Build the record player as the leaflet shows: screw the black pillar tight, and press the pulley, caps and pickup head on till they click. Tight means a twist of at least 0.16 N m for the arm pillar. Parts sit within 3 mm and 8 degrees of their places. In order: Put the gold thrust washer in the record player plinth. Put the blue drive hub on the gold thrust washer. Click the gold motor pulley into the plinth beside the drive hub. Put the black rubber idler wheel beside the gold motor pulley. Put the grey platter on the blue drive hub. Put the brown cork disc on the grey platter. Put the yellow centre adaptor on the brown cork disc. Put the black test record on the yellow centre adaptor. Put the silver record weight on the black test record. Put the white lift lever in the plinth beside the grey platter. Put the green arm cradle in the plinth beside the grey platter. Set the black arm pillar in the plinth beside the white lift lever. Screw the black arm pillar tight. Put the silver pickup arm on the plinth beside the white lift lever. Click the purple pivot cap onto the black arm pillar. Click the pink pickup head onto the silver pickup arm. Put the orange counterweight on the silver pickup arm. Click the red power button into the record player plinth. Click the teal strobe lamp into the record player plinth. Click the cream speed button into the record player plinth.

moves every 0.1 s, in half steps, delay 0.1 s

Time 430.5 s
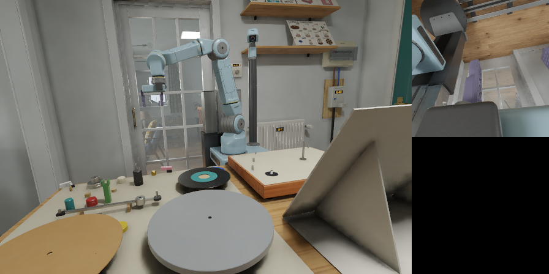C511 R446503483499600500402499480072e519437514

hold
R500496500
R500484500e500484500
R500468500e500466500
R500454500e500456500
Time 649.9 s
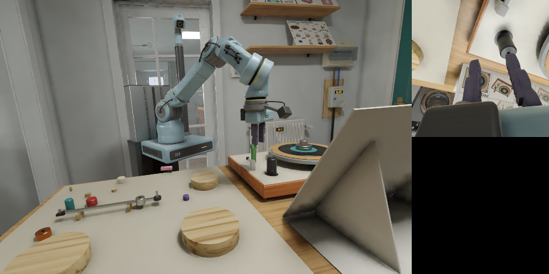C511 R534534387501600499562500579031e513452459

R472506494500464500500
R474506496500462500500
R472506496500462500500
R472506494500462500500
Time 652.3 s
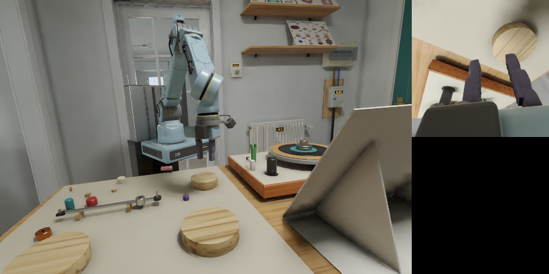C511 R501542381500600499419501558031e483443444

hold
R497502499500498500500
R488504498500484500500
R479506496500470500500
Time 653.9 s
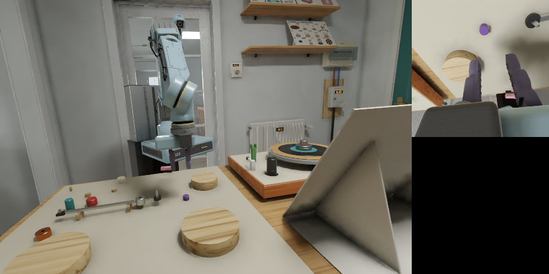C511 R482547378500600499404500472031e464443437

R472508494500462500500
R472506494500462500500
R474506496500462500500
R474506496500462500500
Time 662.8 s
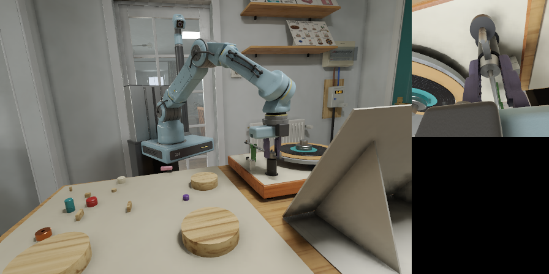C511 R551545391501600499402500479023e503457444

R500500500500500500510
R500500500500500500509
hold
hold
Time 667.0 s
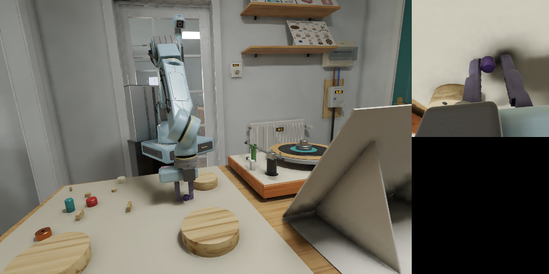C511 R484568376500600499403500476025e468457427

hold
hold
hold
hold
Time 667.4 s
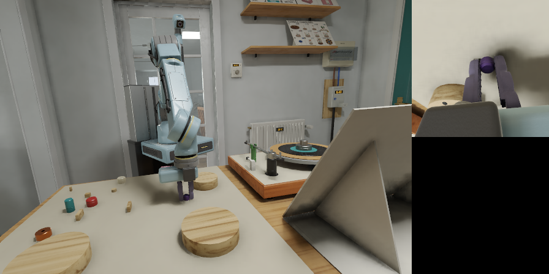C511 R484569376500600499403500476017e468457427

hold
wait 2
R500472500
R504446500
R531436507e504464526
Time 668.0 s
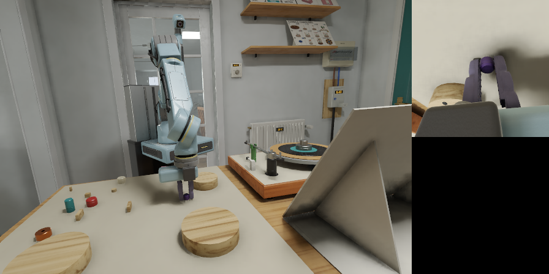C511 R484564376500600499403500476017e467453429

R562444513500498500500
R586450519
R596458523
R602460522
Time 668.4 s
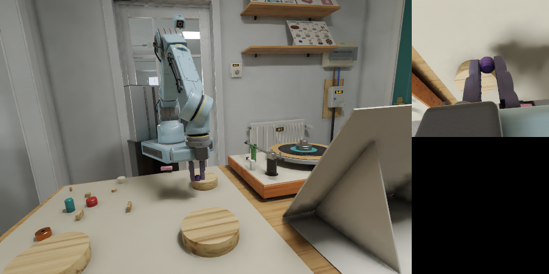C511 R496554379500600499403500476017e472449434

R600460521
R602458521
R602460521500498500500
R602460522
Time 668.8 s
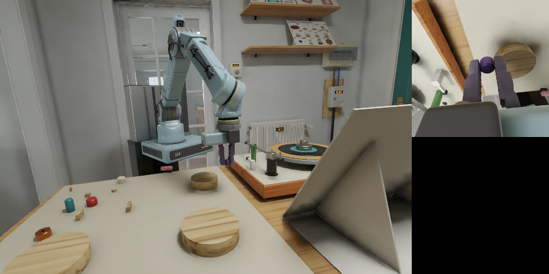C511 R518545384500600499403500476017e484447440

R601462523
R600462521
R593468520
R570486517
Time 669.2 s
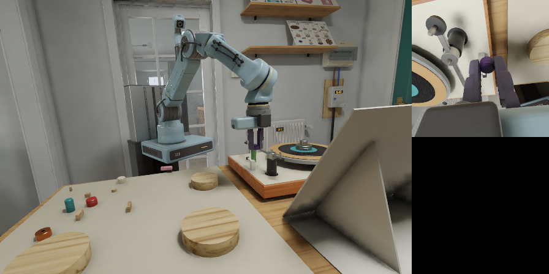C511 R542535389500600499403500475017e497450446

R541506509
R516510502
hold
hold
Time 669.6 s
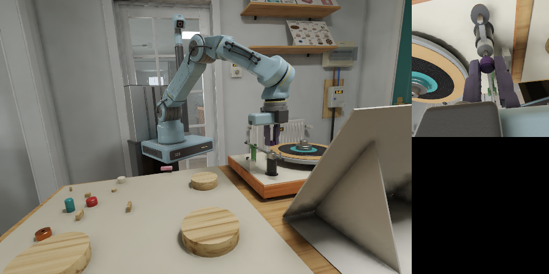C511 R550535391500600499403500475017e501452446

R500500500500498500500
hold
hold
hold
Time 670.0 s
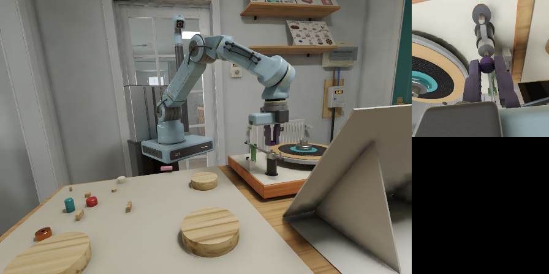C511 R550535391500600499403500474017e501452446

R500506500
R500510500
R500512500
R500512500
R500512500
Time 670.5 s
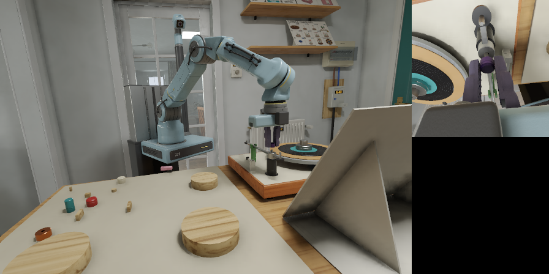C511 R550537391500600499403500474017e501453446

R500512500
R500510500
R500510500
R500512500
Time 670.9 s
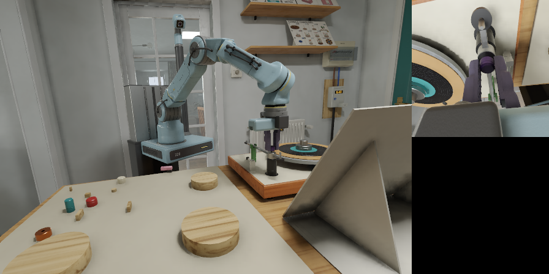C511 R550540391500600499403500474017e501454445

R500512500
R500514500
R500518500
R499522498
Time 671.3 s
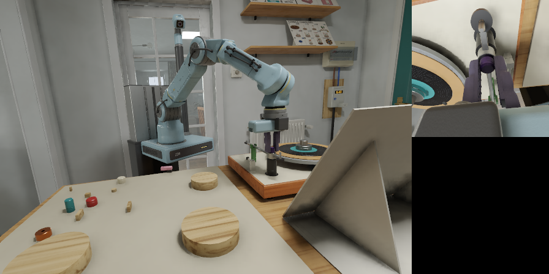C511 R550541391500600499403500474017e502455445

R500526500
R500502500
hold
hold
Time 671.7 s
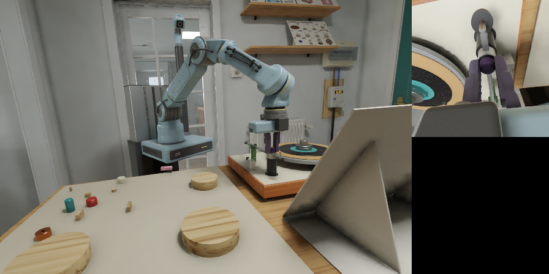C511 R550541391500600499403500474017e502455445

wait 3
R499496498
R499494498
hold
hold
R500500500
hold
hold
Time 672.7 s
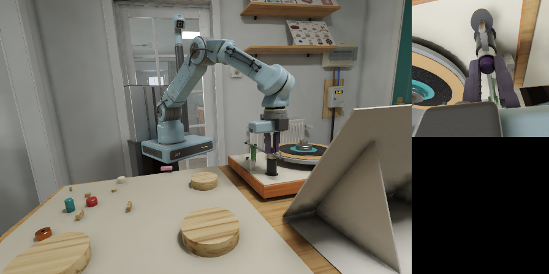C511 R550541391500600499403500474017e502455445

hold
R500500500500500500510
R500500500500500500509
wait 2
R500498500
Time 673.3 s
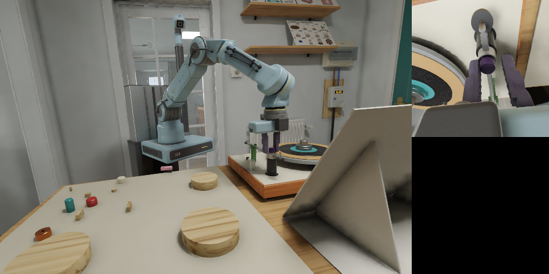C511 R551541391500600499403500474026e502455445

R500494500
R502492499
hold
hold
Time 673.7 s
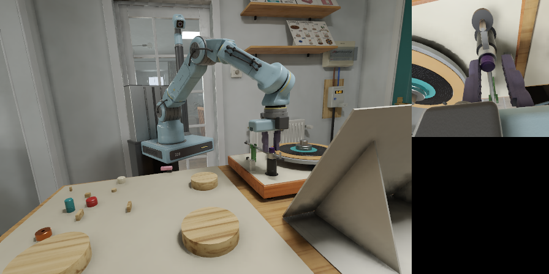C511 R551540391500600499403500474026e502454445

hold
R500470500
R495444504502498499497
R471452514504490505500
R445482525508482510500
